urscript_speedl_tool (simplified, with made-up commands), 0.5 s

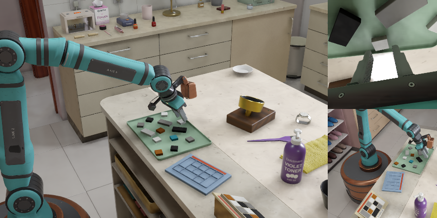R 48 812 1461, 36 89 27, -59 0 81, 36. Camera 849, -1 47 88, 100 3 0

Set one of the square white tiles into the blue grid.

speedl(in_tool([0.003, 0.000, 0.007, 0.00, 0.00, 0.00]), a=5)
rq_move(172)
